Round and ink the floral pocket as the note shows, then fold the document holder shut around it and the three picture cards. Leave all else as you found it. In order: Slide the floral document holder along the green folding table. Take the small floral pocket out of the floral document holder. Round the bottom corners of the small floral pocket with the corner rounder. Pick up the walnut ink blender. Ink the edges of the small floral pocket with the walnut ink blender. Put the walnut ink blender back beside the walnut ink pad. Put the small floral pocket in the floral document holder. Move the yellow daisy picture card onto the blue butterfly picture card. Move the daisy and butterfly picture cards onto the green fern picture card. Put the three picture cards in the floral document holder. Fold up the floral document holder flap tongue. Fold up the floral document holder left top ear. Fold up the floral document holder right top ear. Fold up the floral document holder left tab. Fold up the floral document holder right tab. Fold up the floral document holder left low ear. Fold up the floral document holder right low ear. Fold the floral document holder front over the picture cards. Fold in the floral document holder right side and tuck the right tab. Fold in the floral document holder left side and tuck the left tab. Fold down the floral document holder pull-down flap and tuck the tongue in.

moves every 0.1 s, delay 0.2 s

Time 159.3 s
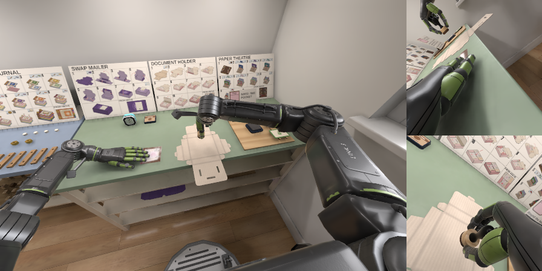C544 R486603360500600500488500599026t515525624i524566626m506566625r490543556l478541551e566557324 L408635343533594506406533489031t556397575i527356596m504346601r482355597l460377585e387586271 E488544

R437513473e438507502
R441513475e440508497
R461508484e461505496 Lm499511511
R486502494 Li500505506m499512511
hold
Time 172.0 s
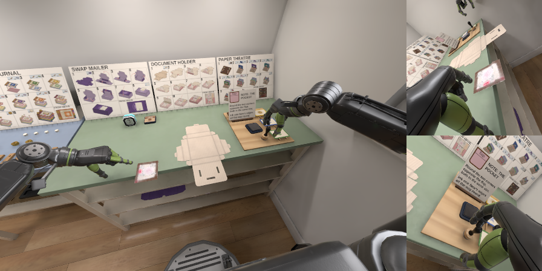C544 R566590358500600500488500599055t515512624i524582626m507582625r490540566l479539559e621551277 L409615325534593516414537464056t515501625i515404626m506456575r490460566l479461560e369582238 E488544

L504502482509496480500t500487500i500510500
R500499499 L504503483510496480500t500487500i500511500
L505504483510496480500t500489500i500511500e513526475
L505505484509496480500t500491500i500511500e521536477
L507507486508496482500t500500499i500503500e527540481
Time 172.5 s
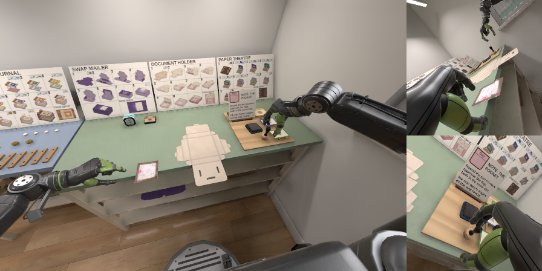C544 R566590358500600500488500599055t515512624i524582626m507582625r490540566l479539559e621551278 L412616317562570534437571469029t515482625i515421626m506456574r490460566l479461560e371589223 E488544

L510511490507496485500t501487497i502515497m500501498r500499498l500500498e530538488
L513515497505498489500t500497500i500505500m500501500r500499500l501500500e529533496
L514517503l500500501e525527505
L512514506t500493499i500508498m500500499r500500499l500499500e518518507
L506507504500500500500t500501500i500499500m500499500r500501500l500500501
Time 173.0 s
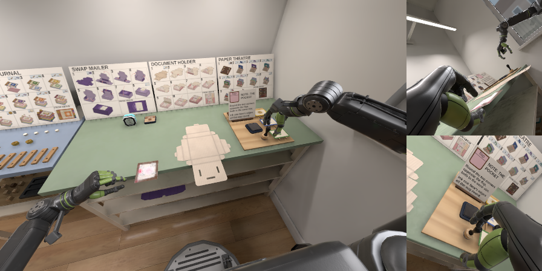C544 R566590358500600500488500599055t515512624i524582626m507582625r490540566l479539559e621551278 L418621314575550544457587474015t515474624i516432625m507457574r490459566l479461559e385608219 E488544

Ll501500500
L500499499i499494501r500500501l500501500
hold
L503500501
L509500505
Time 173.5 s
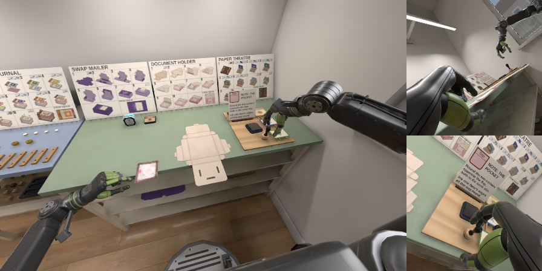C544 R566590358500600500488500599055t515512624i524582626m507582625r490540566l479539559e621551278 L420623315575550544457587474017t515475624i515431625m507456574r490460566l479461559e388610220 E488544

L513500508t500498500i500501500
L514500508t501488498i502511498m500500499r500500498l501499499
L513500507t500497500i500503500m500501500r499500500l500499500
L511499506t501487497i502513497m500500498r500500498l500499499
L509499505t499505501i499496501m500500501r500500501l500500501
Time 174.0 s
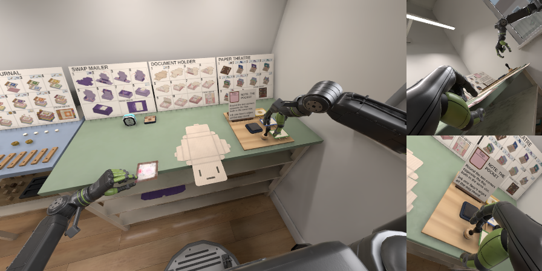C544 R566590358500600500488500599055t515512624i524582626m507582625r490540566l479539559e621551278 L426624319575550544457587474006t516468623i516437624m507456573r490460565l479461559e390612222 E488544

Lt499505501i499496501
hold
hold
Lt500495500i500504500
hold
Lt500495500i500504500
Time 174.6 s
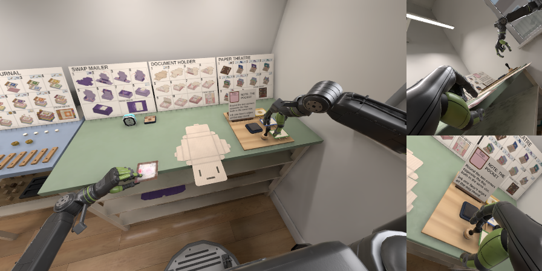C544 R566590358500600500488500599055t515512624i524582626m507582625r490540566l479539559e621551278 L428624320575550544457587474012t515472624i515434625m507456574r490460566l479461560e391613223 E488544

Lt500496500i500504500
Lt500497500i500504500
Lt500497500i501505500
Lt500497500i501505500
Lt500497500i501505500
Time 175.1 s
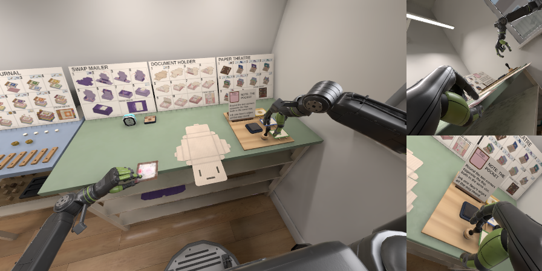C544 R566590358500600500488500599055t515512624i524582626m507582625r490540566l479539559e621551278 L428624320575550544457587474001t515465624i516441625m507456574r490460566l479461560e391613223 E488544

Lt500496500i500505500
Lt500496500i500505500
Lt500496500i501505499
Lt500495500i501507498
Lt500493499i500502499
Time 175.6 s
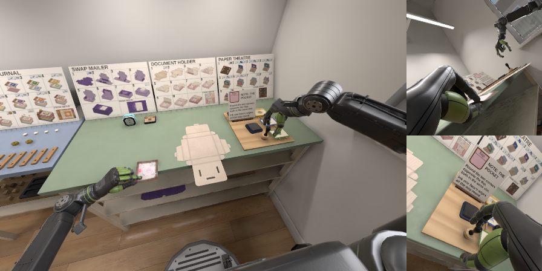C544 R566590358500600500488500599055t515512624i524582626m507582625r490540566l479539559e621551278 L428624320575550544457587474000t515462625i516446626m507456574r490460566l479461560e391613223 E488544

Lt500493498i501506498
Lt501488496i502511496m500500497r500500498l500500498
Lt502484494i503515494r500500497l501500497
Lm500500497
Lt501483494m500500497r500500497l501499497
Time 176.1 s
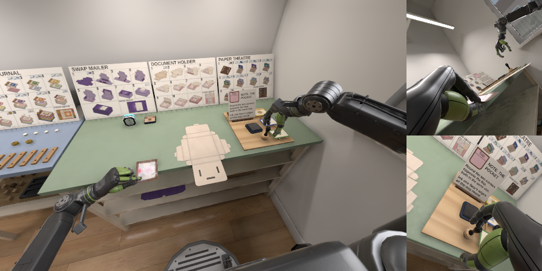C544 R566590358500600500488500599055t515512624i524582626m507582625r490540566l479539559e621551278 L428624320575550544457587474000t515462625i517449625m507456573r490460565l479461559e391613223 E488544

Li500514494m500500497r500500497
Lm500500497l500500498
Lm500500497r500500497l500500498
Lm500500497l500500498
Lm500500497r500499497l500499498
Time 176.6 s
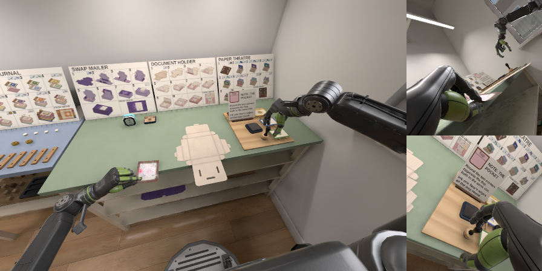C544 R566590358500600500488500599055t515512624i524582626m507582625r490540566l479539559e621551278 L428624320575550544457587474000t516462625i518448626m507456568r490460561l479460555e391613223 E488544

Lm500500497l500499498
Lr500499498
Lm500499498l500499499
Lr499499499l500499499
hold
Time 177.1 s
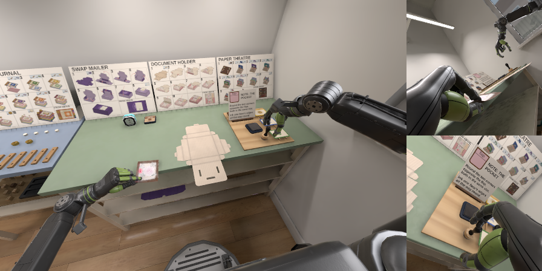C544 R566590358500600500488500599055t515512624i524582626m507582625r490540566l479539559e621551278 L428624320575550544457587474000t516462625i518448626m507455563r490458557l478458551e391613223 E488544

Lr499499499
L500496499r500499499
L500487498
L500478497e490491495
L500473498
L499470499
L499467502
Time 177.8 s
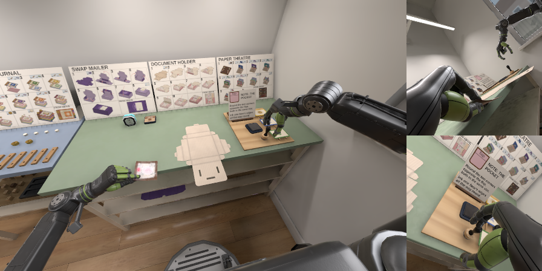C544 R566590358500600500488500599055t515512624i524582626m507582625r490540566l479539559e621551278 L429616320575550544457587474000t516461625i518448626m507455563r490457556l478458551e388610221 E488544

L499470502
L499483501
hold
hold
L500500500
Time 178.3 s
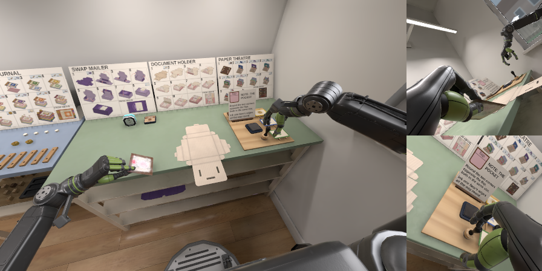C544 R566590358500600500488500599055t515512624i524582626m507582625r490540566l479539559e621551278 L428605320575550544457586474000t516461625i518448626m507455563r490457556l478458551e384607222 E488544

hold
hold
L516498508e501502507
L532497516500500501500
L538496520
L538496520
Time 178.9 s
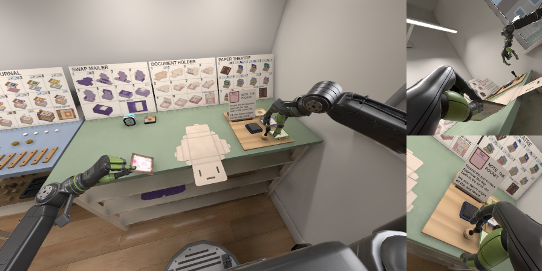C544 R566590358500600500488500599055t515512624i524582626m507582625r490540566l479539559e621551278 L433605323575550544457587474000t516461625i518448626m507455563r490457556l478458551e386608225 E488544

L538496520500499500500
L538496519e510505523
L538496519500499501500
L538496519
L538495519
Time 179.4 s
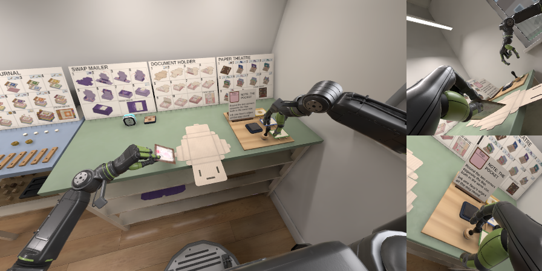C544 R566590358500600500488500599055t515512624i524582626m507582625r490540566l479539559e621551278 L453603333574551544456586474000t516461625i518448626m507455563r490457556l478458551e391611238 E488544

L537496519
L538496519
L537496519500499501500e515499528
L537496519e515497528
L537496518e518497527
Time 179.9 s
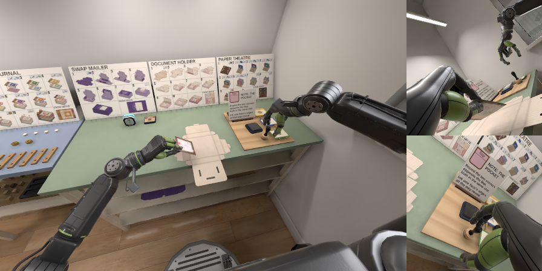C544 R566590358500600500488500599055t515512624i524582626m507582625r490540566l479539559e621551277 L474602344573552544456585473000t516461625i518448626m507455563r490457556l478458551e400613253 E488544

L536497518e521497526
L534500517500499501500
L525509512499499502500
L514517506499500502500
L503521501499500502500
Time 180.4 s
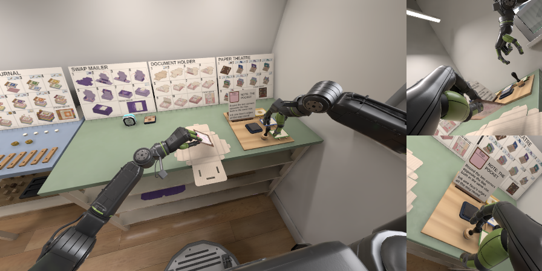C544 R566590358500600500488500599055t515512624i524582626m507582625r490540566l479539559e620551277 L493602354572553544454585472000t516461625i518448626m507455563r490457556l478458551e410612265 E488544

L498520498499500502500
L495517496499499502500
L493515495499499502500
L492514495499500502500
L493513495
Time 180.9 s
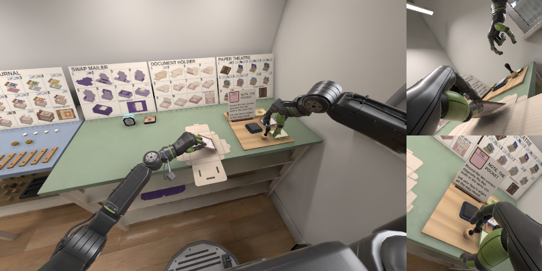C544 R566590358500600500488500599055t515512624i524582626m507582625r490540566l479539559e620551277 L494613355570557544451582470000t516461625i518448626m507455563r490457556l478458551e413615262 E488544

L496508497499500501500
hold
hold
hold
hold
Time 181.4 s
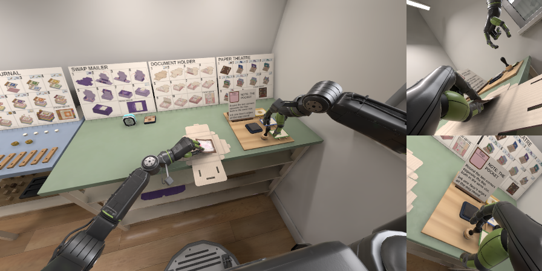C544 R566590358500600500488500599055t515512624i524582626m507582625r490540566l479539559e620551277 L492618353568559543450581469000t516462625i518448626m507455563r490457556l478458551e413616261 E488544

hold
L499498499
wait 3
Lt501486496i501513495m500500501r500500501l500500501
Lt500495498i499504498m500501505r500500503
Lt500505499i498493499m500501509r500502508l501501504
Lt500509499i498489499m499499507r500501506l501502505
Lt500510500i498488500m499500506r500501503
Lt500506500i499493500m500500502r500500502
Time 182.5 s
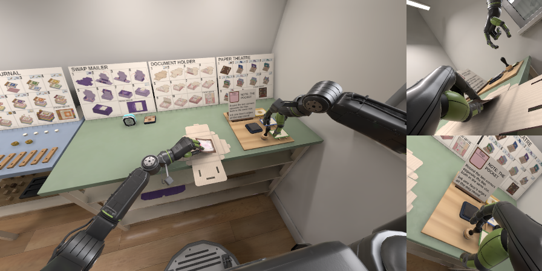C544 R566590358500600500488500599055t515512624i524582626m507582625r490540566l479539559e620551277 L492617353568559543450581469000t515463624i516445625m507456570r490459561l478459554e413615261 E488544

Lt500501500m500500501r500500502l500500502
Lm500501501r500500502
Lr500500502l500500502
hold
Li500500501r500501501
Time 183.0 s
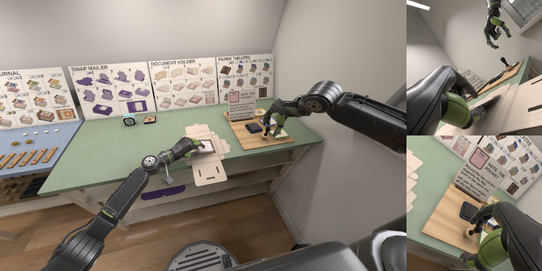C544 R566590358500600500488500599055t515512624i524582626m507582625r490540566l479539559e620551277 L492617353568559543450581469008t515470624i515436625m506457574r490460566l478460559e413615261 E488544

Ll500501501
hold
L497499497499500501500
L493499494497500505500l501500500
L489497492495501508500
L486495491494501510500e464472511
L485491490492501512500t500512500i500489499e461463514
L484485489491500514500t500521500i500479499
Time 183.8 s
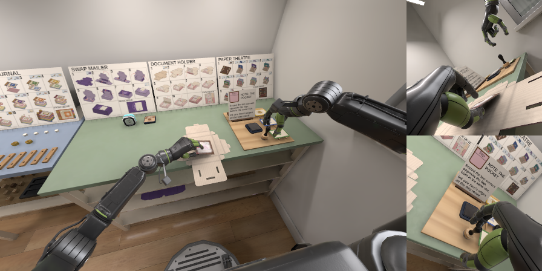C544 R566590358500600500488500599055t515512624i524582626m507582625r490540566l479539559e620551277 L489617351563567539443574465008t515470624i516436626m506457574r490460566l479461559e402608263 E488544

L484479488491500515500
L484474489490500515500
L485471490489500515500
L485470491490500516500
L488476492492500512500
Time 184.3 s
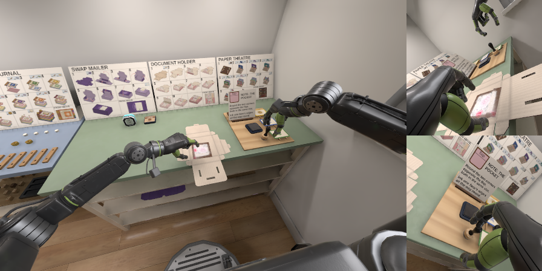C544 R566590358500600500488500599055t515512624i524582626m507582625r490540566l479539559e621551277 L480609345542587526426550455039t515490624i515416625m506457574r490460566l479461559e388587271 E488544

L493488495496500506500
L498497498
hold
hold
hold
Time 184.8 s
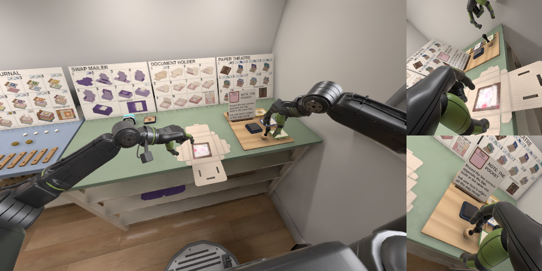C544 R566590358500600500488500599055t515512624i524582626m507582625r490540566l479539559e621551277 L475602343529594518420534450040t515491624i515416625m506457574r490460566l479461559e386580274 E488544

hold
L500499499
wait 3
L507504505497494503500t500494500i500506500
L514509512494487505500
L518510516492484506500t500494500i500506500
L517509517492484507500t500496500i500505500
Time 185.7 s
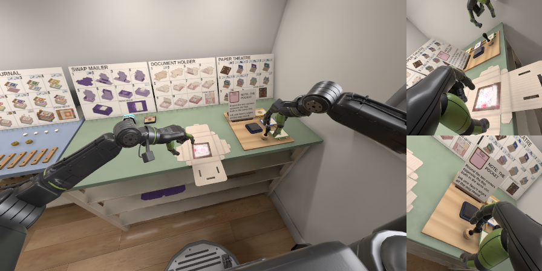C544 R566590358500600500488500599055t515512624i524582626m507582625r490540566l479539559e621551277 L478603345525595517422531445036t515488624i516419625m506457574r490460566l479461559e390580279 E488544

L517509516493484507500t500497500
L517510516493484507500t500497500i500503500
L516510516493485507500
L516510516493485507500t500494499i500506499m500500498r500499498l500500499
L514514513494487506500t500499500i500501500m500499500r500499500l500501500
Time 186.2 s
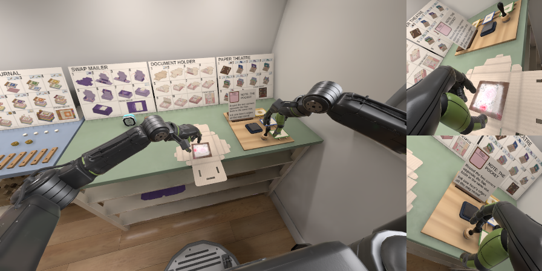C544 R566590358500600500488500599055t515512624i524582626m507582625r490540566l479539559e620551277 L486609354510599508440512421026t515482624i516425625m506457574r490460566l479461559e406579290 E488544

L511517510496489505500t500495500i500504500m500500499r500500499l500500499
L505519505498494503500t500502501i500498501m500500501r500500501l500500501
L501517501m500500501
L499510499r500500501
Lt500501500i499499500
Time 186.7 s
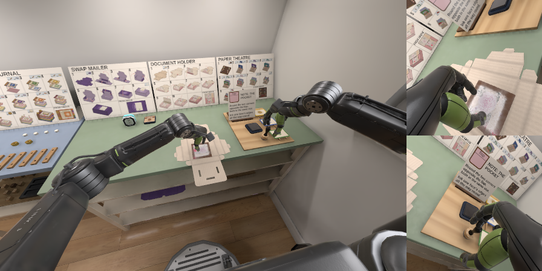C544 R566590358500600500488500599055t515512624i524582626m507582625r490540566l479539559e620551277 L491618359500600500455500411022t515479624i516427625m506457573r490460566l479461559e417580294 E488544

hold
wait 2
L499499499
L499500499
hold
L500500499
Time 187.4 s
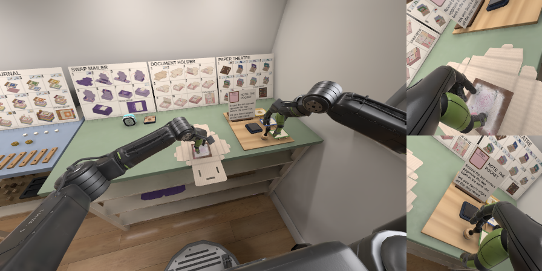C544 R566590358500600500488500599055t515512624i524582626m507582625r490540566l479539559e620551277 L491620359500600500455500411025t515481625i515426625m506456574r490460566l479461560e417581294 E488544

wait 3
L499499499
L499500499
hold
L499500499
L499500499
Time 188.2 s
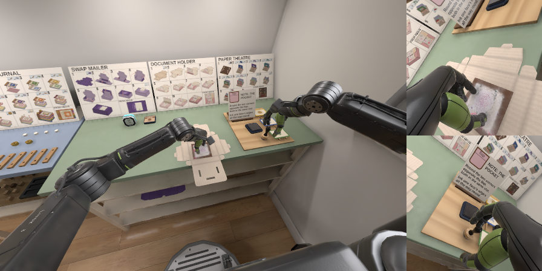C544 R566590358500600500488500599055t515512624i524582626m507582625r490540566l479539559e620551277 L492621359500600500455500411025t515481625i515426625m506456574r490460566l479461560e418581294 E488544

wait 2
L501500501500498500500
L503500504500496500500
L504500505500495500500
L504500505500496500500
L503500503i500499500
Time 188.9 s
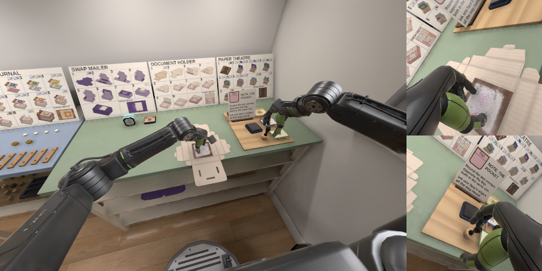C544 R566590358500600500488500599055t515512624i524582626m507582625r490540566l479539559e620551277 L493621361500600500459500409025t515481625i515426625m506456574r490460566l479461560e420581295 E488544

Lt500500499
hold
hold
L499492499t500502500i500496500
L497484498t500507501i500491501
L486475490t500509500i500489500
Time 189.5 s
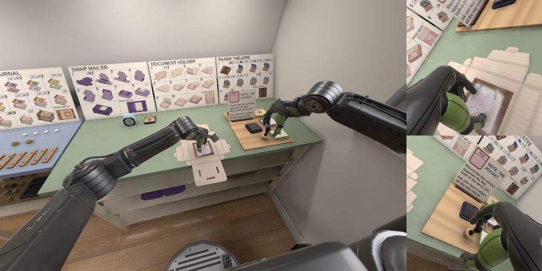C544 R566590358500600500488500599055t515512624i524582626m507582625r490540566l479539559e620551277 L493620362500600500461500408026t515481624i515425625m506456574r490460566l479461560e421580295 E488544

L474471482t500507500i500493500
L468468478t500504500
L468469477
L469469477
L471471479e472486490
